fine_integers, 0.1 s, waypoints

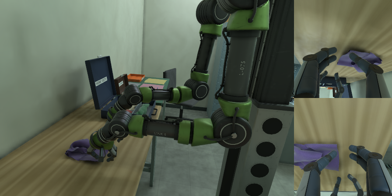R 491 1 887, 5 11 -99, -100 0 -5, 29, tips 0 -24 146, 12 23 147, -12 23 147. L 496 140 874, 15 -40 -90, 97 26 5, 31, tips 0 24 146, 12 -23 147, -12 -23 147. Base. Camera 227 762 1356, 14 -94 -31, -99 -16 5
49059,51,88709,-21528,21378,640,2943,0,-2353,14604,1152,2300,14719,-1151,2300,14673,49572,13995,87382,16845,21654,-3202,3056,0,2424,14553,1151,-2346,14667,-1151,-2339,14685,0,0,0

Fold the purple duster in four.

50827,269,88741,-21290,21441,211,2965,0,-2364,14600,1151,2315,14713,-1151,2315,14667,51163,12781,88173,18191,21956,-2782,3071,0,2420,14567,1151,-2348,14670,-1151,-2342,14689,-1,-20,-1
